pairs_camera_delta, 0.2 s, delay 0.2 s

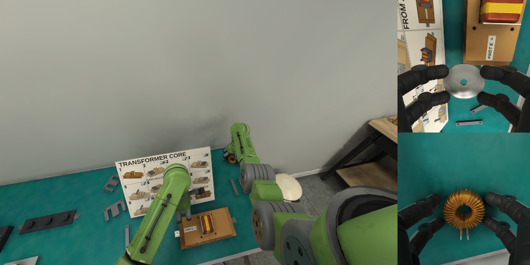R 210 166 960, 0 69 72, -99 -9 8, 55, tips 19 -35 147, 18 35 146, -18 35 147, -18 -35 146. L -67 316 647, 0 70 72, 21 70 -68, 34, tips 19 26 130, 18 -25 130, -18 -25 130, -18 25 130. Base. Head -12 46. Camera 826, 0 -69 -72

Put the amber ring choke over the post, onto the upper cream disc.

R: position x=+0 y=+1 z=+0 grip=-10 thumb thumb_x=+0 thumb_y=+5 thumb_z=+0 index index_x=+0 index_y=-5 index_z=+0 middle middle_x=+0 middle_y=-5 middle_z=+0 ring ring_x=+0 ring_y=+5 ring_z=+0 | L: position x=+0 y=+0 z=+0 grip=-15 thumb thumb_x=+0 thumb_y=-3 thumb_z=-1 index index_x=+0 index_y=+5 index_z=-2 middle middle_x=+0 middle_y=+4 middle_z=-1 ring ring_x=+0 ring_y=-6 ring_z=-2 | base forward=+0 left=+0 turn_left=+0.0
